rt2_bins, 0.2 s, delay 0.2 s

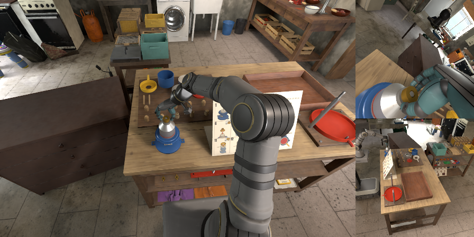R 498 153 197, 1 -1 -100, 21 98 -1, 35, tips 13 15 104, 17 63 105, 3 63 105. Base. Head -6 49. Camera 17 151 741, 66 -7 -75, -10 -99 0

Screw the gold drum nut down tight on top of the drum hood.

0 127 127 128 128 128 183 143 128 128 128 128 128 128 128 128 128 128 128 128 128 128
